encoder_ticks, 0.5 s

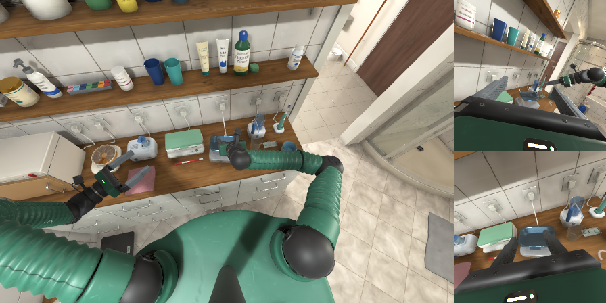R joints 50 106 84 133 27 -87 81, 549 -86 1152, 75 5 -66, 2 -100 -4, 65. L joints 62 52 11 117 72 81 22, 452 289 1241, 64 -76 -7, -75 -65 13, 110. Torso joints 888. Base. Camera 99 -9 1858, 48 -8 -87, -16 -99 0
2613,3256,3009,3559,2351,1060,2971,65,2756,2636,2171,3375,2869,2973,2296,110,888,0,0,2048

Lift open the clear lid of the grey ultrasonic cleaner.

2468,3359,2898,3375,2243,1010,3108,65,2756,2636,2171,3375,2869,2973,2295,110,888,0,0,2048
